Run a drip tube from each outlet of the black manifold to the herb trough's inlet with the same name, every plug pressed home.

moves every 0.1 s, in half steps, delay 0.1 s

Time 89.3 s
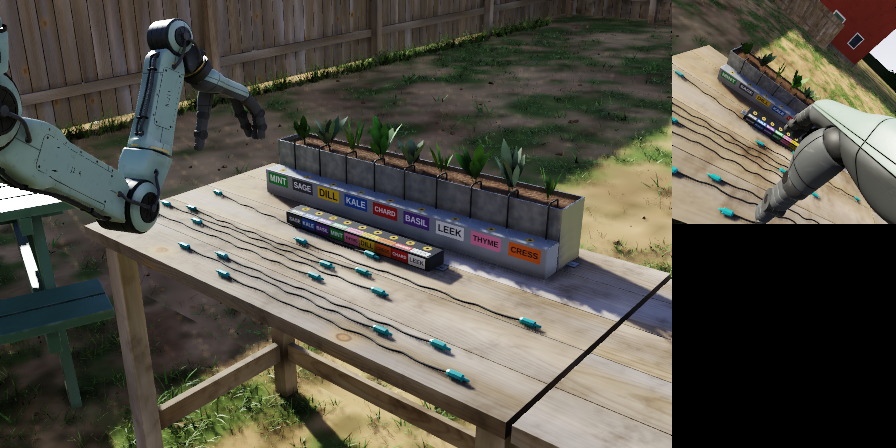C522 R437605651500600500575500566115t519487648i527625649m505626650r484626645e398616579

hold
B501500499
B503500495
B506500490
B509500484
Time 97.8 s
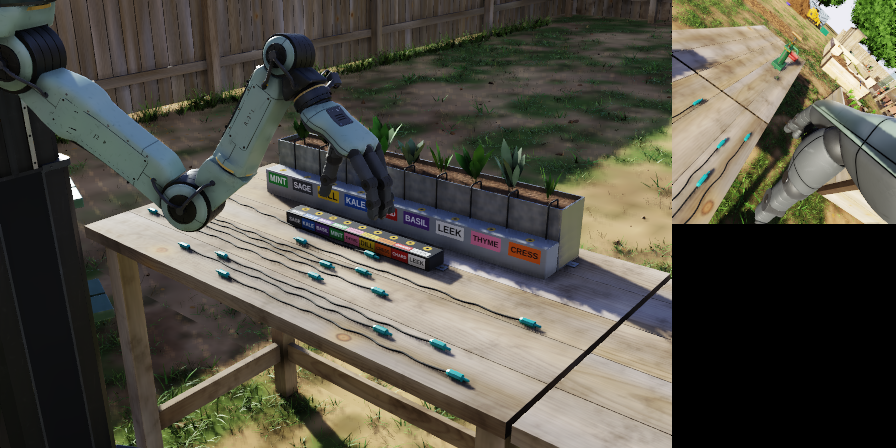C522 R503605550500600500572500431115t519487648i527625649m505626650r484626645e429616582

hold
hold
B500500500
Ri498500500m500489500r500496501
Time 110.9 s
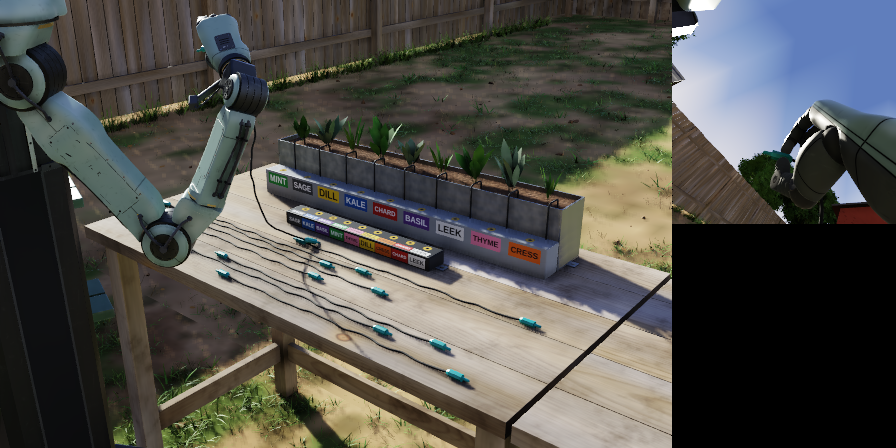C522 R435557660486524596477405521001t523540628i525566630m508554576r486552568e410644604

R620528471501552484500
R615544476496548486500
R606566484491542489500
R598586489486538491500
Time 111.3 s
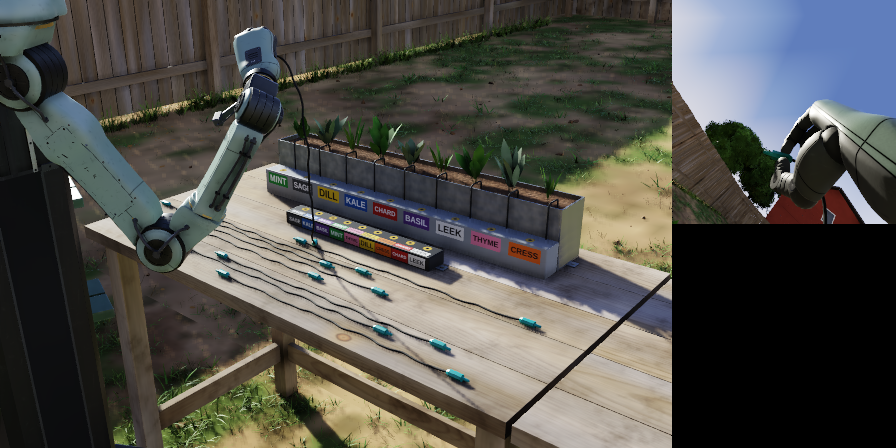C522 R463565654523524594475408530001t523540628i525566630m508554576r486552568e409644598

R593596492482536492500
R591598491480536491500
R589600491478534491500
R589602491473532491500
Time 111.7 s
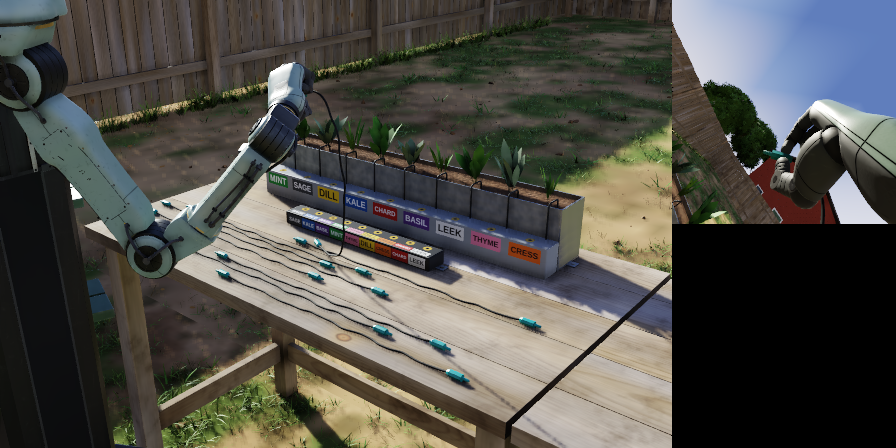C522 R484586652548533581479415548001t523540628i525566630m508554576r486552568e404647599

R591600491470530490500
R593600492468528488500
R590598493466528487500
R590596495464528488500
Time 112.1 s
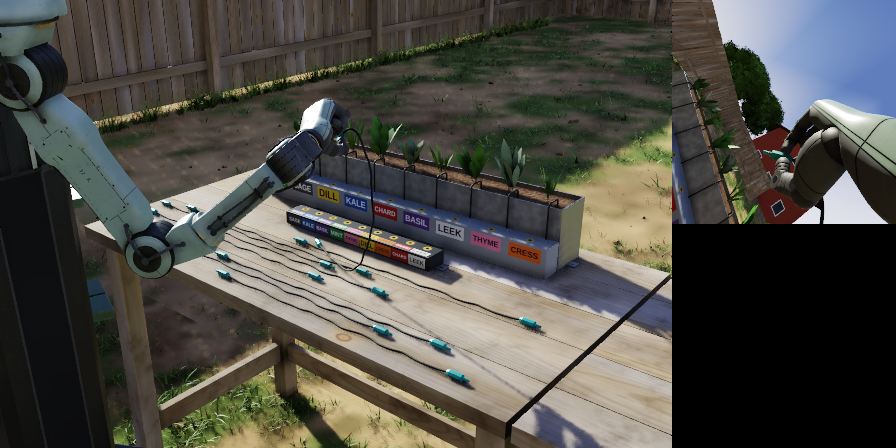C522 R502606650564543563484427566001t523540628i525566630m508554576r486552568e403648600

R589592499461524490500
R587592498459522489500
R586592500456520486500
R586590500454516487500
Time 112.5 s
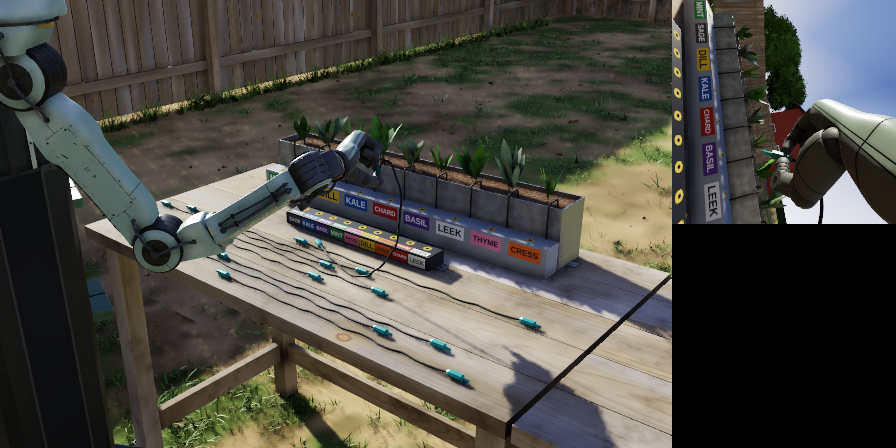C522 R525630648579551534493453588001t523540628i525566630m508554576r486552568e406646603

R584590502452512487500
R580588500454510487500
R570582499463506490500
R559574500475504494500
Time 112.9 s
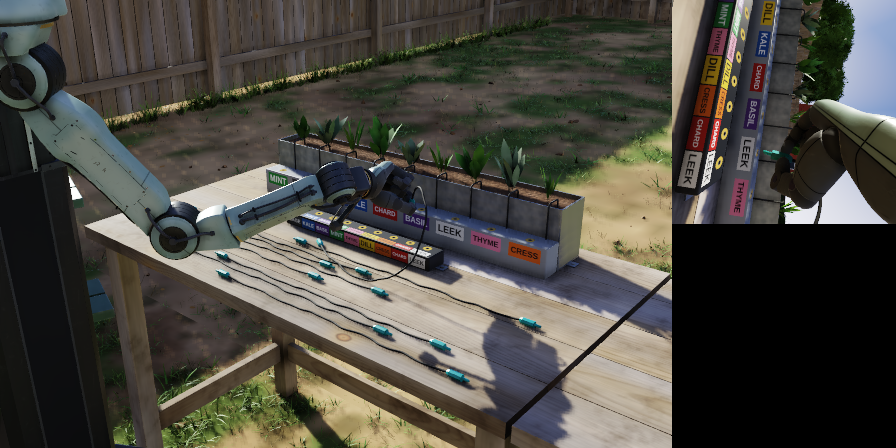C522 R543649648586550511497485599001t523540628i525566630m508554576r486552568e414642608

R540564500486502498500
R523550501
R511534499
R504520499
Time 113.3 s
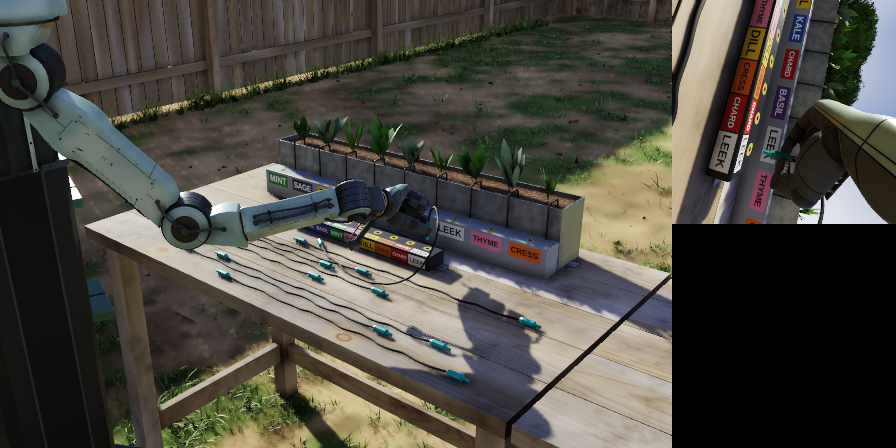C522 R551662647587550506497494600001t523540628i525566630m508554576r486552568e419637609

R500510500t501518490i503485490r500500499
Rt501514493i502488494m500501498r500500498
Rt500510495i501492496
Rt501510495m500500499
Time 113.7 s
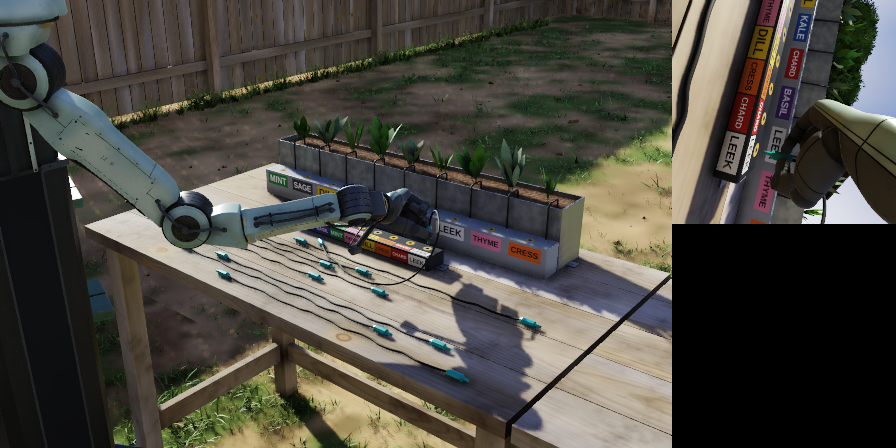C522 R551664647587550505497494600001t523540628i525566631m508555574r486552566e420637609

Rm500499501r500500501
hold
hold
R496504499504500495500
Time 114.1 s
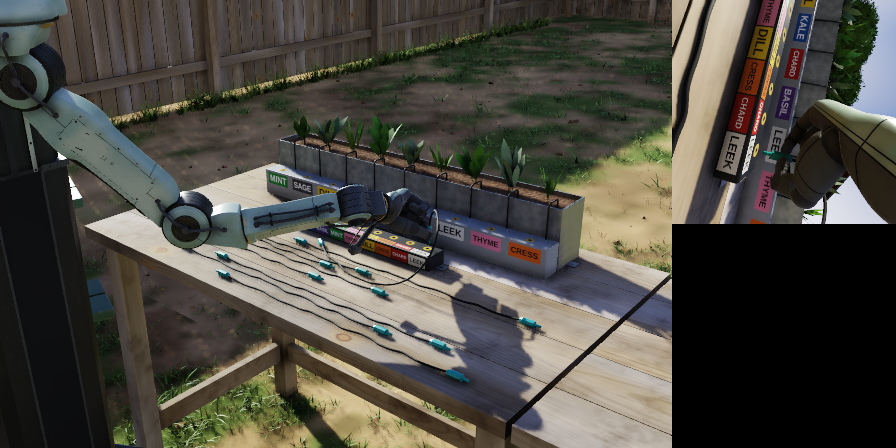C522 R551664647587550505497494600001t523540628i525566631m508554575r486552567e420637609

R493512496507500490500
R493514496507500492500i502491495m500500501
R499512497504500495500i502492496
R500512500
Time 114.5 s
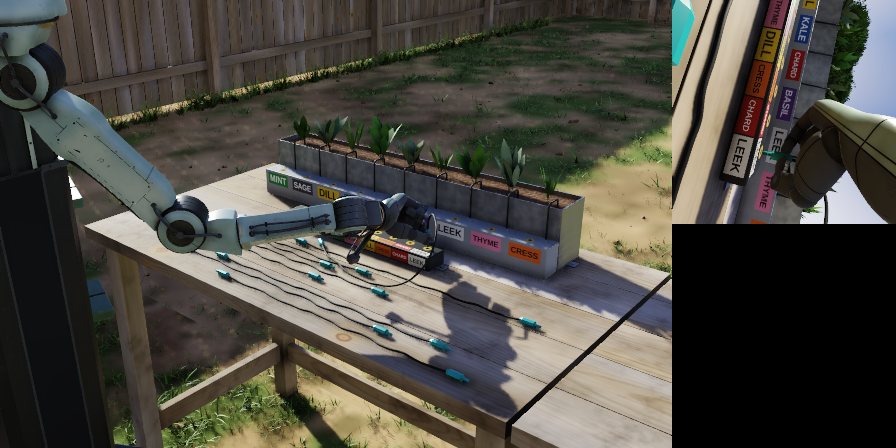C522 R550665647589545507497490599001t523540628i525566631m508554575r486552567e417639609

R500512500
R500508500
Rt501511494i501490494
Rt502514493i502488493
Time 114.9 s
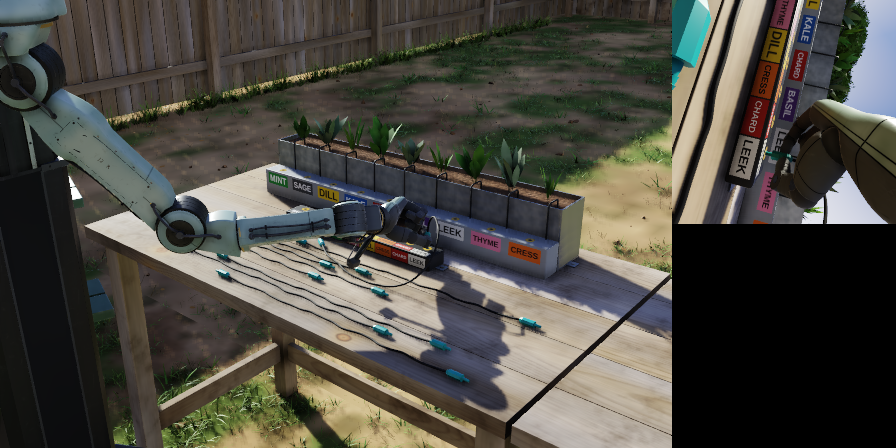C522 R551667647590544507497490599001t523540628i526566631m508554576r486552567e417639609

Rt502516492i502486492
Rt502518490i501484490
Rt503520489i499481487
Rt505523486i502478484
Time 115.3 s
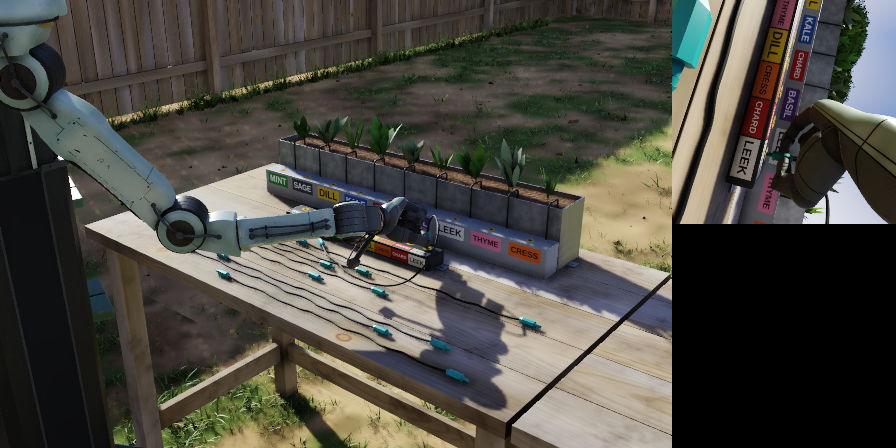C522 R551667647589544507497490599000t521541628i527566631m508554576r486552567e417639609

R500502500t505519490i502482488m500501499
R500510500t504515492i502486491m500501498r500500499
R500520500502500501500m500500499
R500530500t504518491i503484490
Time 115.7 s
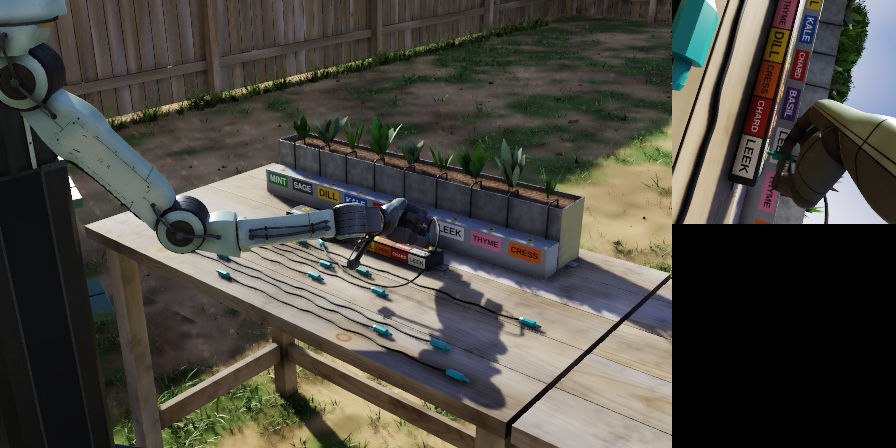C522 R551668647590544507497489599001t522541628i525566631m508555574r486552566e417639609

R499536502t505520489i504481488m500500501r500500501
R499544502t506522488i505479486m500500501
R500550500t505524486i505476482
R500540500
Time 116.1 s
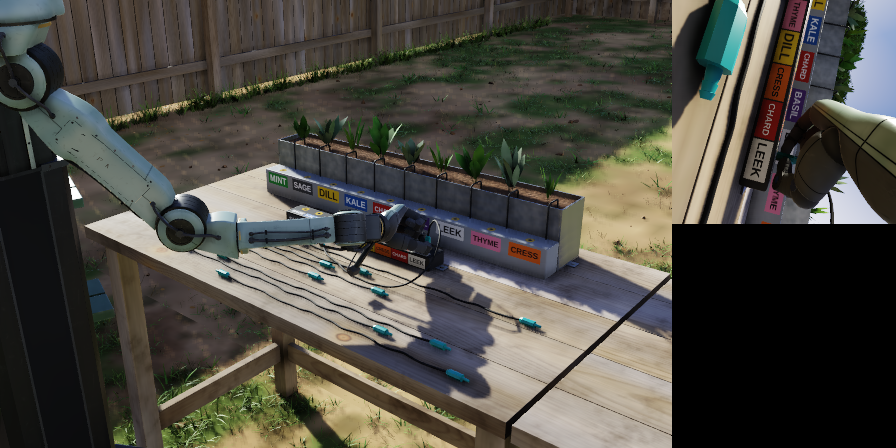C522 R551672647590543508497489599000t521541627i525566631m508554575r486552567e418638609

Rt505524487
hold
hold
R500518500499500502500t505519490i504480486
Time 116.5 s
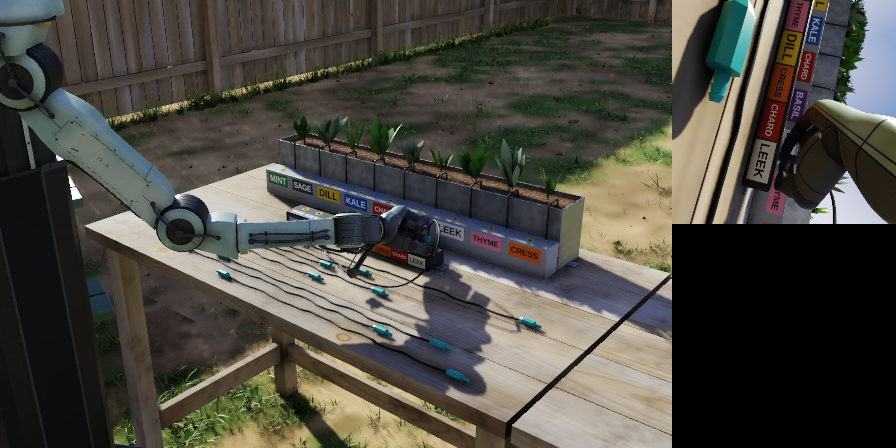C522 R551672647590543508497489599000t519542627i524567631m508554575r486552567e418638609

R500504500t502507497i502491496
R500502500t500499500i499500500
R498502499i499501500
R496502499t500499500
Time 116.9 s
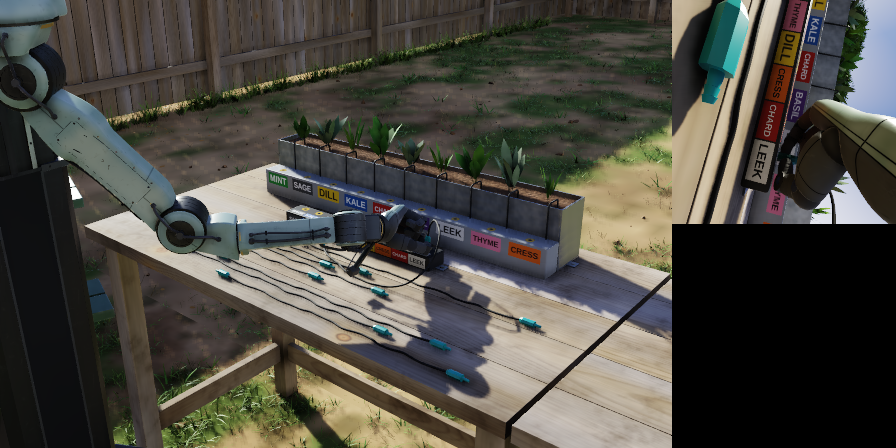C522 R550672647589544507497489599001t519541627i524567632m508554575r486552567e417639609

R492500498i500501500
R482494498t500497499i500502499
R467486498t500494501i499508499m500499503r500499503
R451472497502500501500t502491501i499512499m500499507r500497507
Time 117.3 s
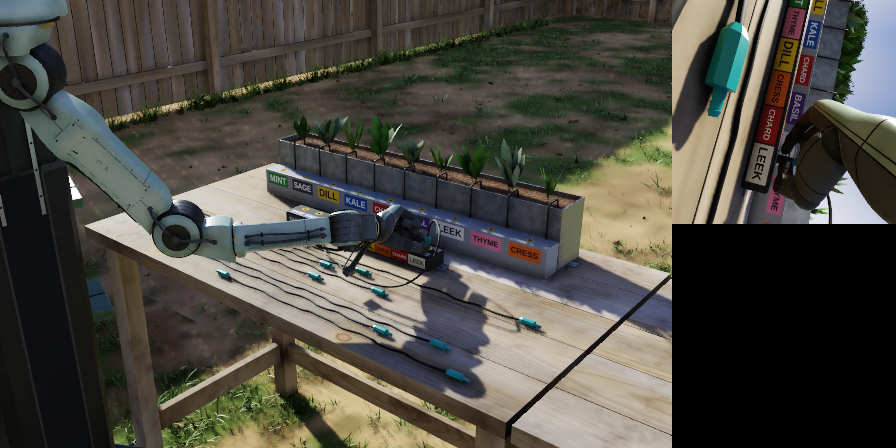C522 R547671647589544507497489599004t519539627i524570631m508554575r486552567e414641608

R438458497503500503500t503489501i499512499m500500507r500497508
R425454505506500513500t502490502i499509500m500500507r500498508
R413456516514500523500t501495501i499505500m500500506
R409466528519502533500t501499500m500499506r500500503
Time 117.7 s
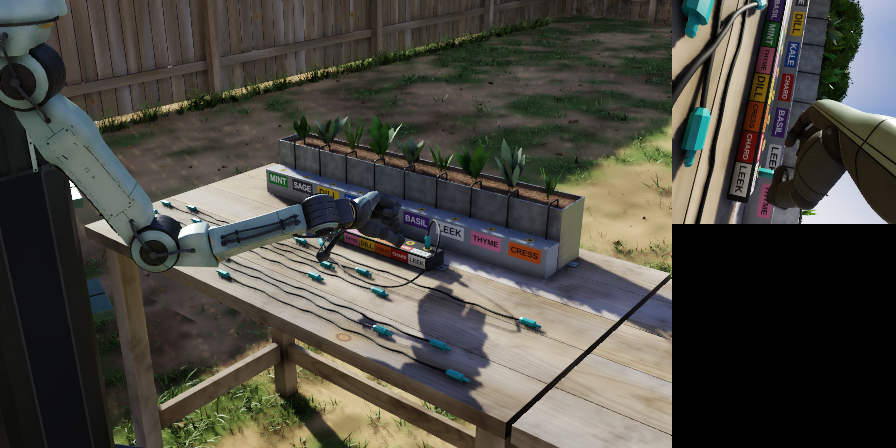C522 R532663647586550509498485599023t522526629i523584630m508553584r486549577e403649608

R411478535522504543500t501502500r500500502
R412484539525508548500
R409486540524510550500t500501500
R407488540521512551500
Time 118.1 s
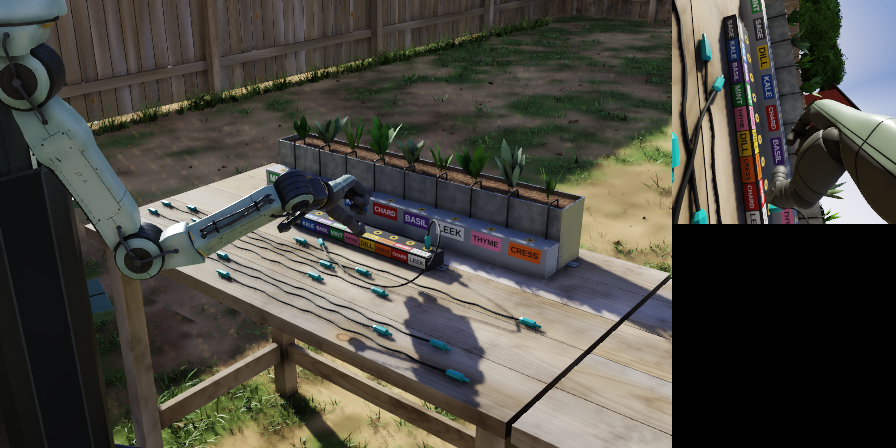C522 R511659655567573516511469595022t522527629i522585630m508552589r486549579e394653609

R407488542521516551500
R409488542520520550500
R408490544520524550500
R407490542518528550500
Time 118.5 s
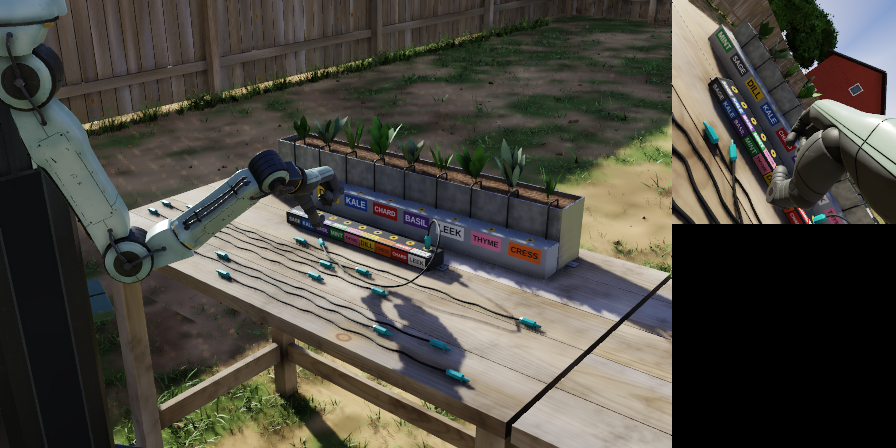C522 R492657663542588521533464587022t522527629i522585630m508552589r486549580e387656611

R407490540518530548500
R407492540519532546500
R407492540517534545500
R410492538518538543500
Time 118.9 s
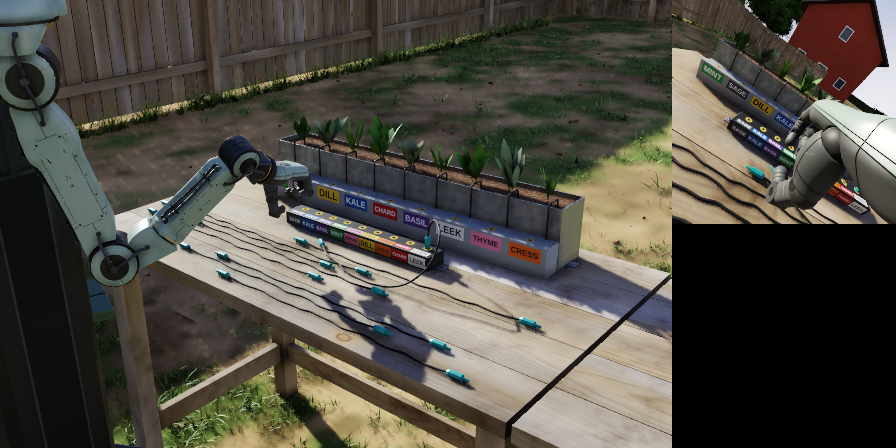C522 R467655673511595528568472568022t522527629i522585630m508552589r486549580e377658613

R410494538518540542500
R411494536519540538500
R412494533518540535500
R426494529517536531500
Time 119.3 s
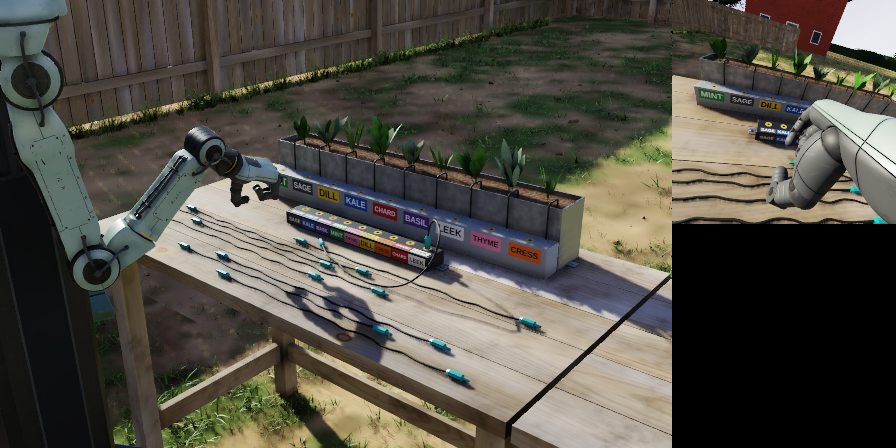C522 R446653682493591541591488540022t522527629i522585630m508552589r486549580e366661612

R445496522514528523500
R467500512508516515500
R488500505
R499500502
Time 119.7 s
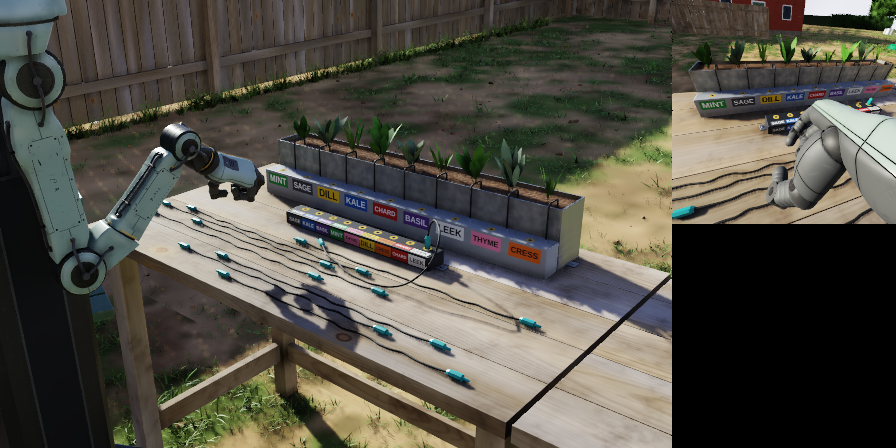C522 R435653686489586550597500522022t522527629i522585630m508552589r486549580e359662610

R502500501500500500500
hold
hold
B503500500
B511500500
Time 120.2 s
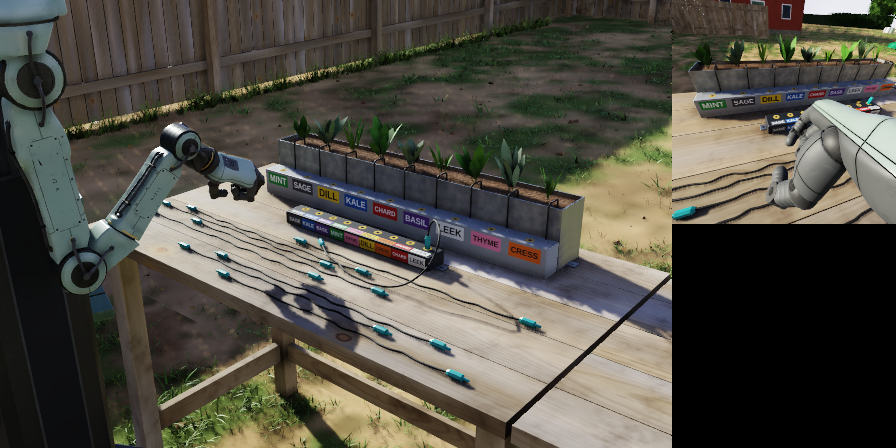C522 R435652686489586550597500522022t522527629i522585630m508552589r486549580e359662610

B523500500
B534500500
B544500500
B550500499
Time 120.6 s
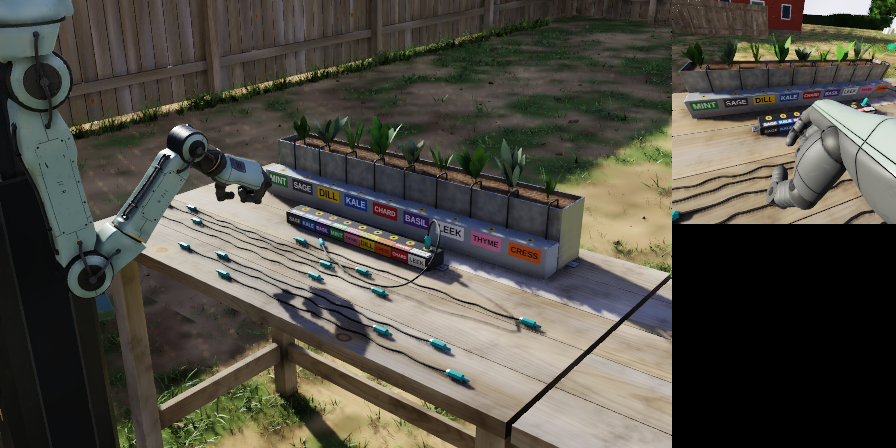C522 R440652682489586550597499522022t522527629i522585630m508552589r486549580e365662604

B553500499
B554500499
B552500500
B547500500
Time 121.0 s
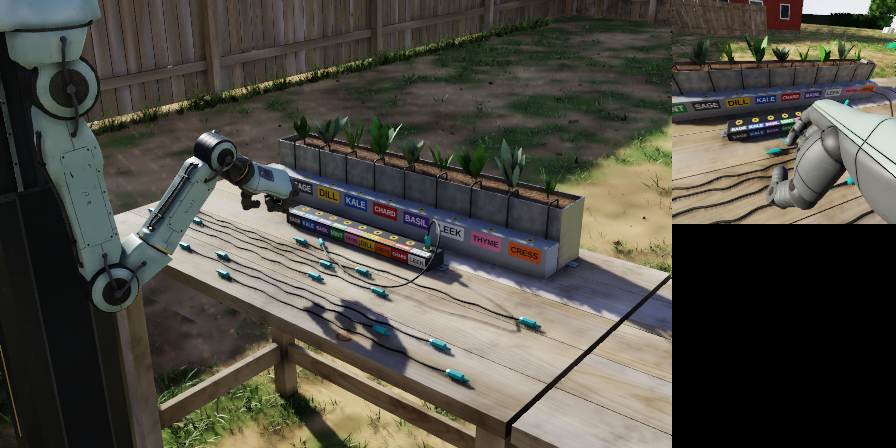C522 R459652664489586550598500522022t522527629i522585630m508552589r486549580e382662588

B539500500
B530500500
B518500500
B507500500
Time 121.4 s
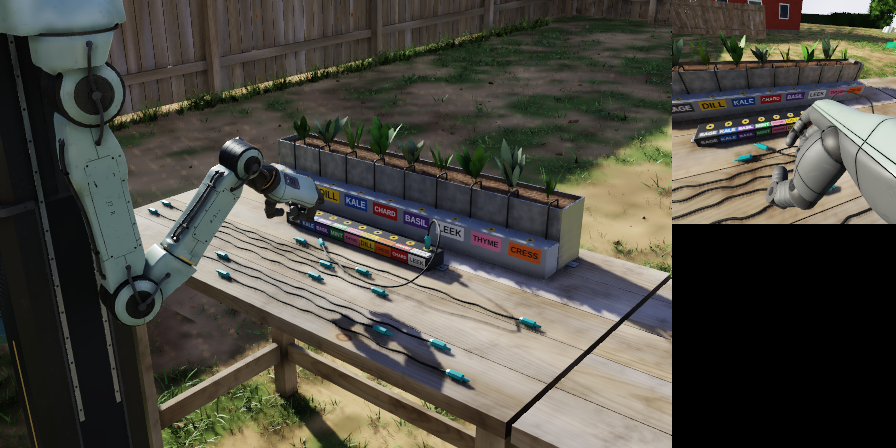C522 R472653651489586551597500522022t522527629i522585630m508552589r486549580e395662575

hold
hold
hold
hold
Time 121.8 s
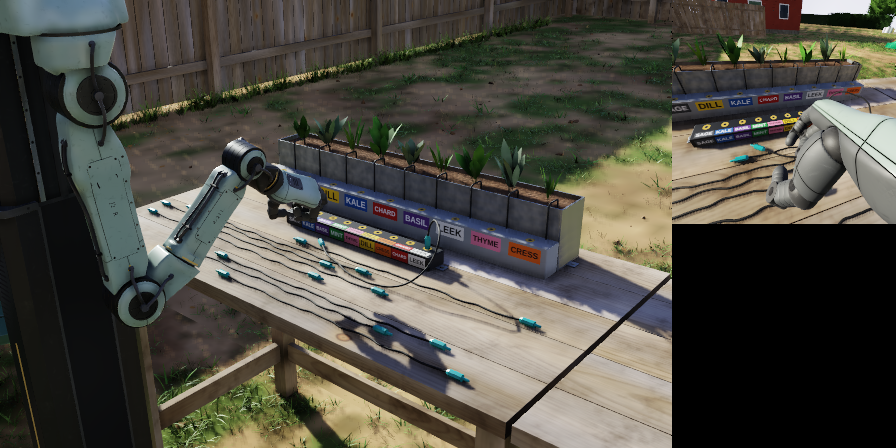C522 R473652650489586550597500522022t522527629i522585630m508552589r486549580e396662574

hold
hold
R501502503
R509514511500502500500
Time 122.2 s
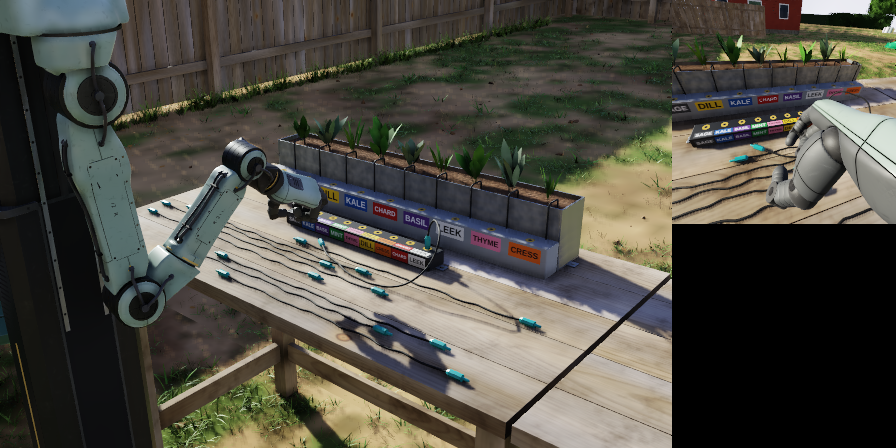C522 R473652650489586550598500522022t522527629i522585630m508552589r486549580e396662574

R520528523
R531544539500504500500
R540556551500506500500
R544562554500508500500
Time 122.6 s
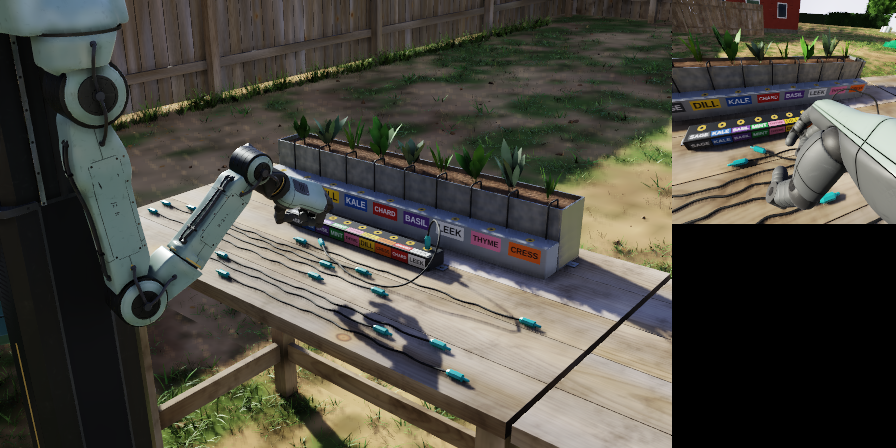C522 R477659655489586550598500521022t522527629i522585630m508552589r486549580e398661575

R544562552501508498500
R535550543501506498500
R524534529501504498500
R512516514
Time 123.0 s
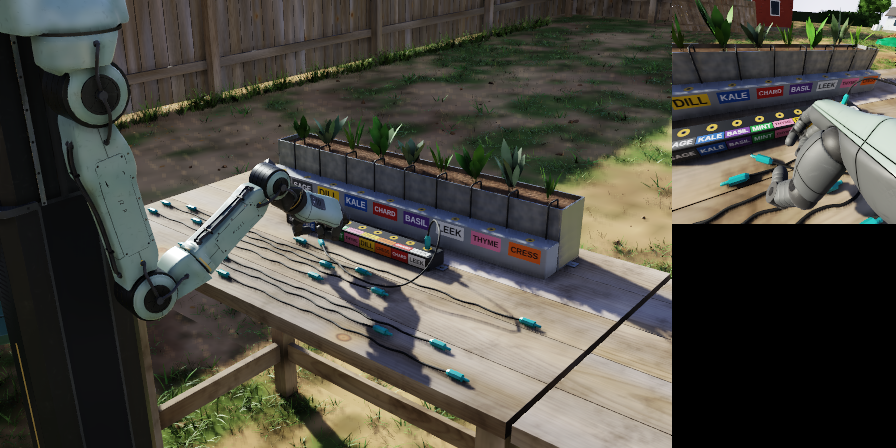C522 R487672666491586550599501516022t522527629i522585630m508552589r486549580e402661579

R503504503
hold
hold
R500526521491502514500t500503500i501496500
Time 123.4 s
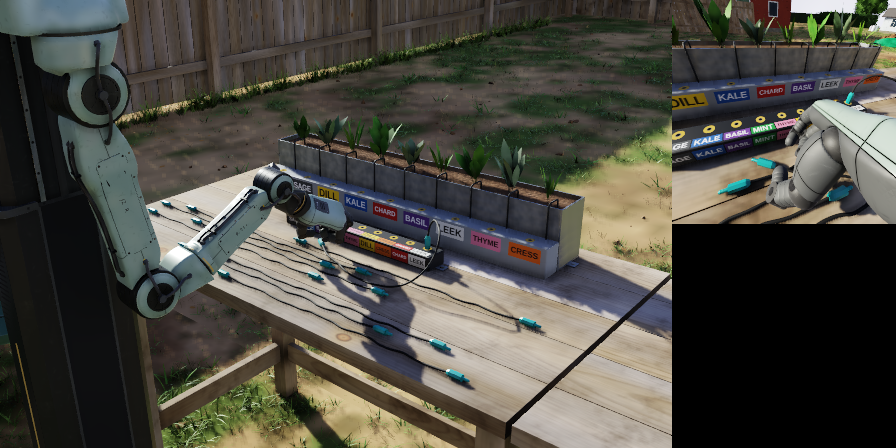C522 R488674668492586551599500515022t522527629i522585630m508552589r486549580e402661580

R498548539481502527500t500505500i501495500
R497542537482502524500i501495500
R498530520489502515500i500495500
R498516508t500502500i500495500
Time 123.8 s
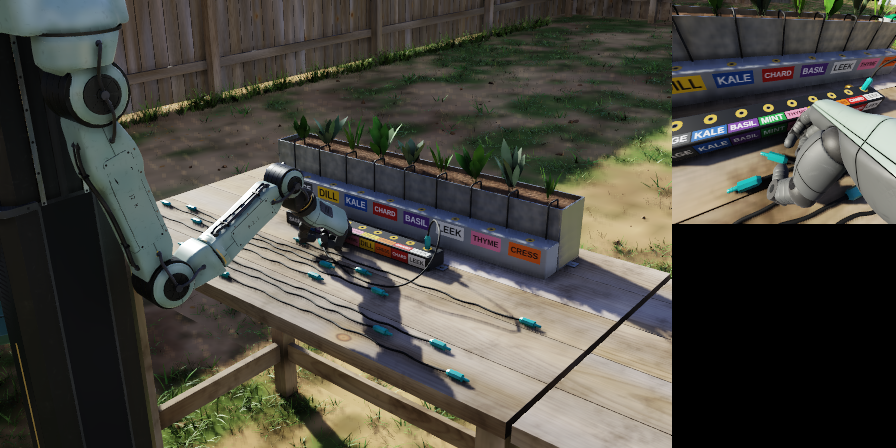C522 R487681674481589542598515513016t522531629i523580630m508552589r486549580e409658587

R501508504499498504500t500502500i501495500
R501506504t500503500i501496501
R499506502t500503500i501496501
R497506501t500504500i501496501
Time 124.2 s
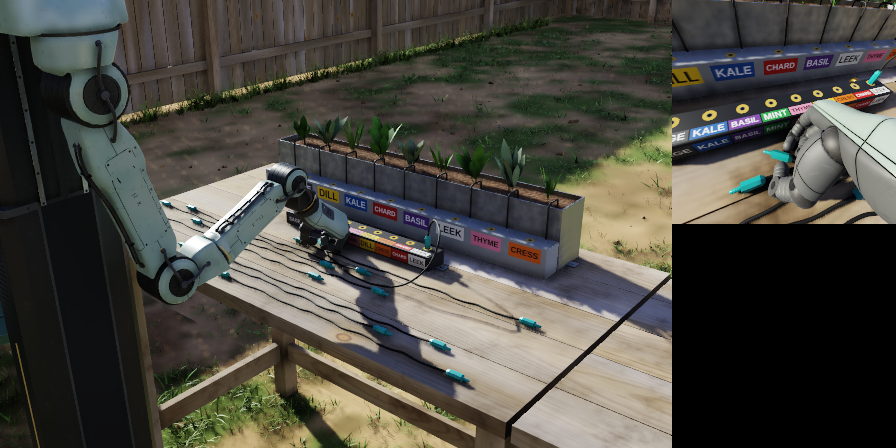C522 R487683675478589541597519512010t522534629i524574630m508552589r486549580e411658589

Rt500504500i500496501
Rt500504500i500496501
Ri500495500
R498504499t500499500i500499500
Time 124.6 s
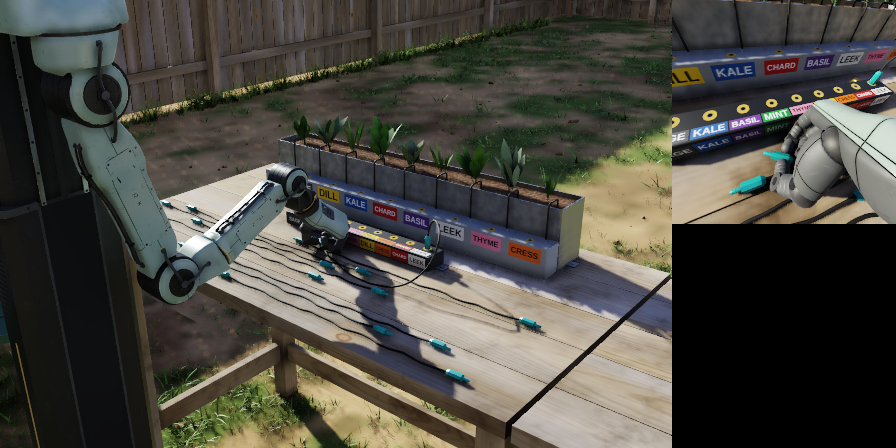C522 R487683675478589541597519512002t523539629i525568631m508552589r486549580e411658589

Rt500503498i500497498m500500499r500500499
Rt500508496i501493496m500500496r500500496
Rt501511495i502491495
Rt501512495i502490495m500500496r500500496
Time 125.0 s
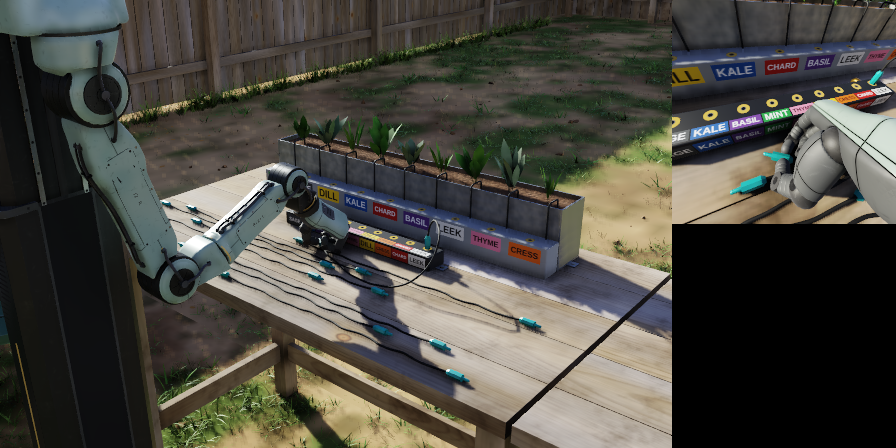C522 R487683675478589541597519513001t522540628i525567630m508553588r486549578e411658589

R498498499m500500496r500500497
R498490499i502489495m500500496r500500497
R492484506501502498500t501510496i502490495m500500496r500501497
R482480517504504493500t500506497i500493496m500500496r500501497
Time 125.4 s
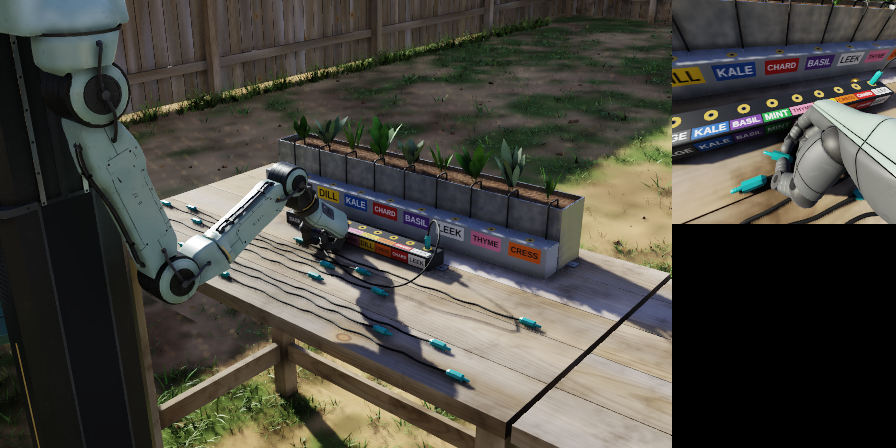C522 R487683675477589540597519513000t523541629i525567631m508553582r486549573e411658589

R464484533509508486500t500505498i499494497m500500496r500501497
R447492548512510481500i500494497m500500497r500501497
R443502553512510481500m500501497r500501497
R454512544509508484500t500507497i501493496r500501498
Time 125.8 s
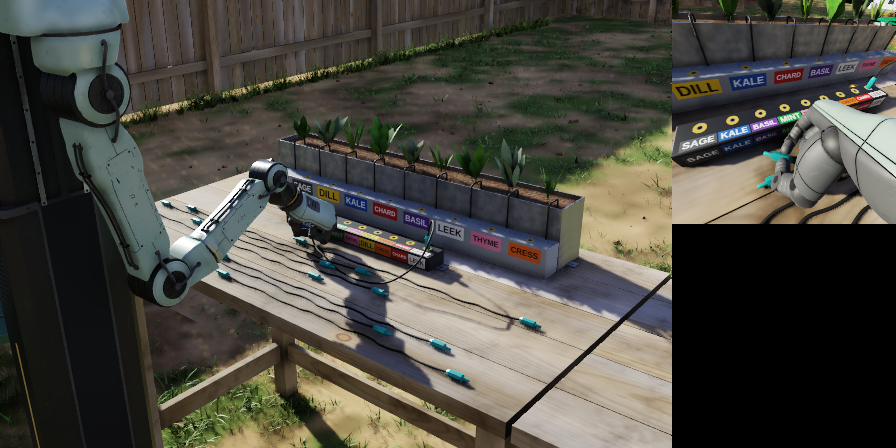C522 R480680682488588546599509508000t522540629i525567631m508553577r486550569e405659588

R470516528507506490500t500506497i501494497r500501499
R487518513
R497518501
R501518498500500500500
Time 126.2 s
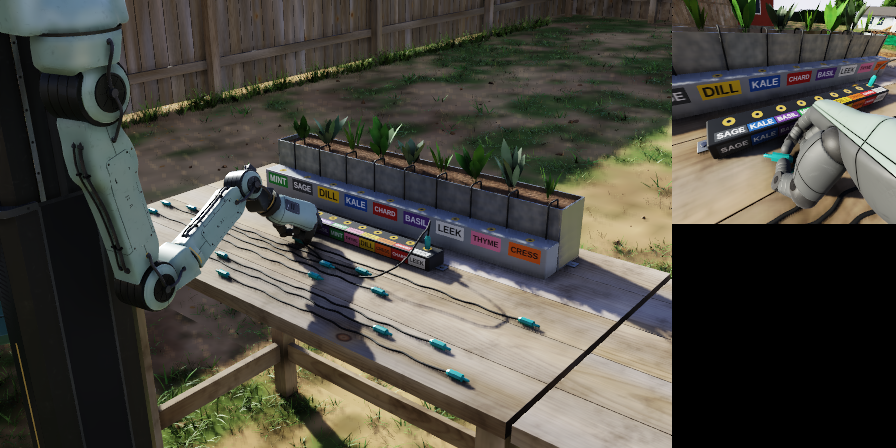C522 R473682689498586551600500503001t522540629i525567631m508554576r486551567e400660585

R500520500t501507497i501493496
R500522500t501509497i501492496
R500522500i502491496
Rt501511496i502490495
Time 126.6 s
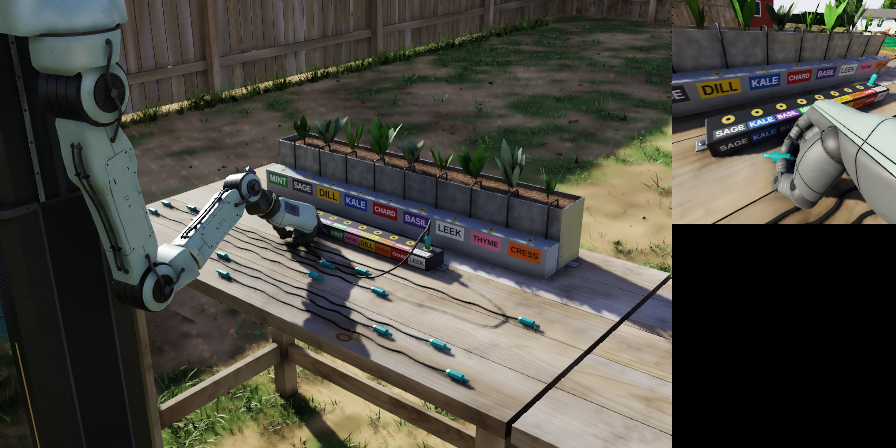C522 R473683689499586551600499504001t522540628i525566630m508554576r486551567e400660585

R498518499t501512495i502489494
R498512499t502513495i502488494
R500510500
hold
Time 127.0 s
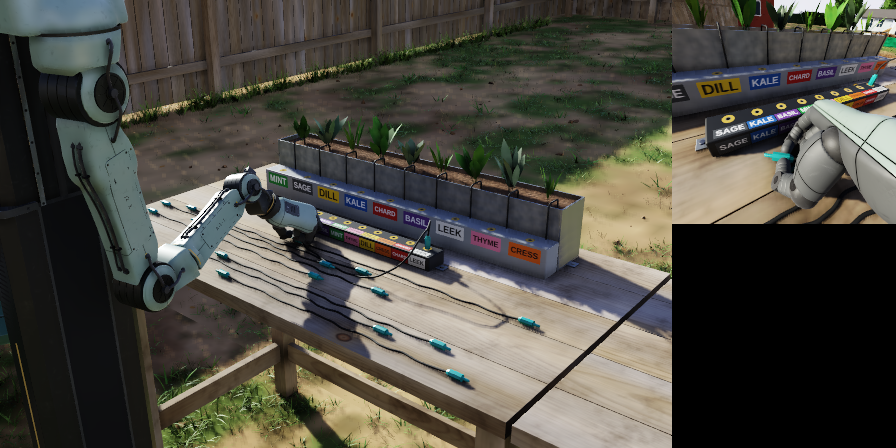C522 R473683689499586551600499504001t522540628i525566631m508554576r486551567e400660585

hold
R498506499
R500500500
R500490500
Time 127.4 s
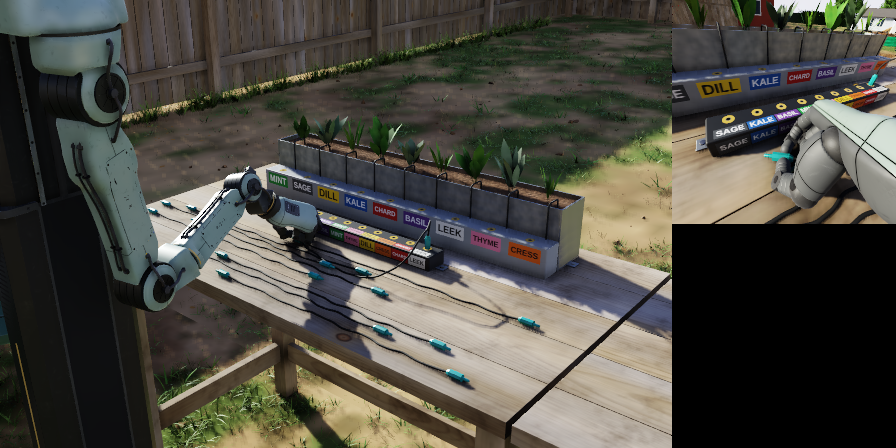C522 R473683689499586551600500504001t522541629i525567631m508554576r486551567e400660585

R501474496501498498500
R509452486501488492500t501511495i502489494
R517436474497478484500t501507497i501492496
R527428462493468477500t501506498i501493497
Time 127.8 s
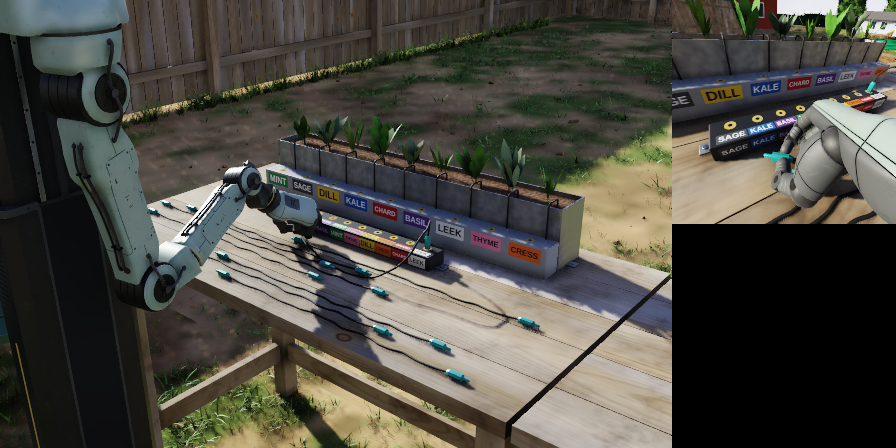C522 R474677688499586551600497508000t522541629i525567632m508554576r486552567e400660585

R533428456492460472500t501507497i501492496
R539432456490458467500i501493496
R547436458487460462500t501509496i502492495
R551438460486462460500t501510495i502491494
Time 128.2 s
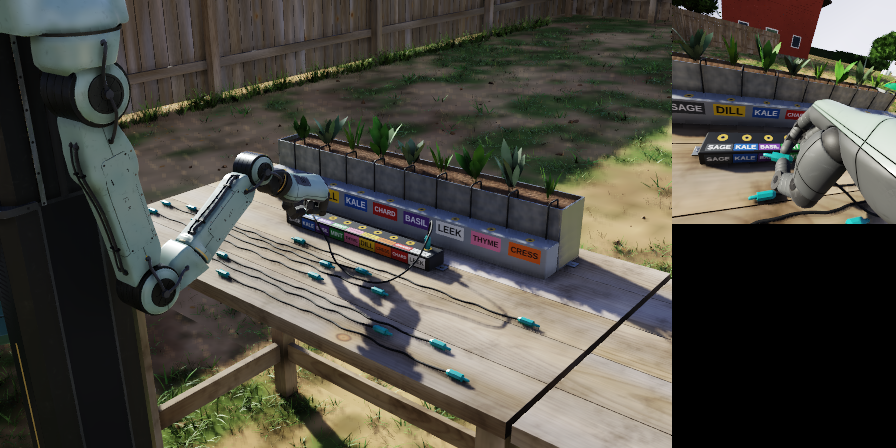C522 R481661679504589545591478536001t522540629i525566632m508554576r486552567e402660583

R556442461484464459500t501511495i502490494
R562446465482464457500t501512494i501489493
R569450468481464454500t501513494i502488493
R576458472477466453500
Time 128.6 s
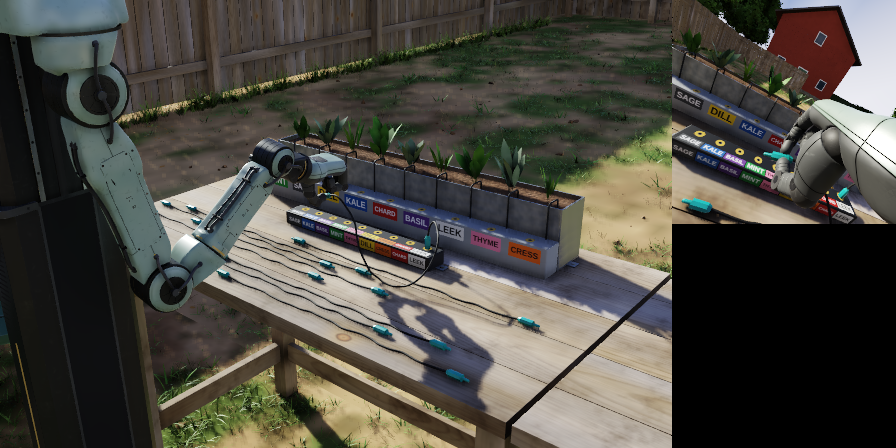C522 R494648670521590538566459563001t522540629i525566631m508554576r486552567e409659584

R579464475475468452500
R585470479475470452500
R589478484475470454500
R592486489475470454500
